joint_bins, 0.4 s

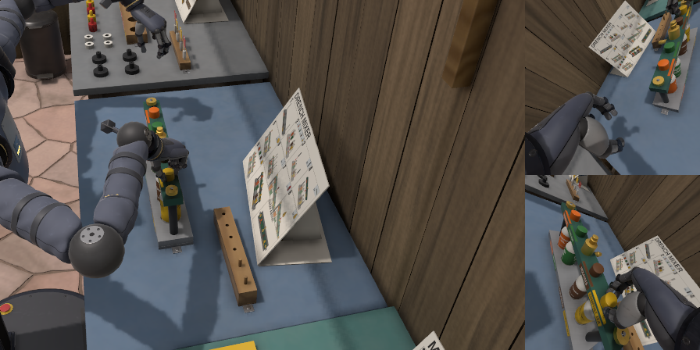R joints 91 54 -87 128 -112 59 -140, 465 -97 183, 5 6 -100, 76 65 8, 21, tips 14 29 124, 23 65 125, 6 64 125, -11 43 56, -22 42 51. L joints 107 80 -92 96 109 -70 -24, 507 405 252, 0 0 -100, -77 64 0, 43, tips 14 -18 124, 24 -75 125, 6 -75 125, -10 -40 66, -21 -39 59. Torso joints 667. Base. Camera 315 -1221 1129, 26 72 -64, 96 -29 5

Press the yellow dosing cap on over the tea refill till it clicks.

130 128 129 128 131 129 127 49 126 108 135 129 137 131 128 136 131 128 128 128 128 128 128 128 128 128 129 128 128 128 113 128 128 128 128 128 128 128 128 128 128 128 128 128 128 128 128 128 128 128
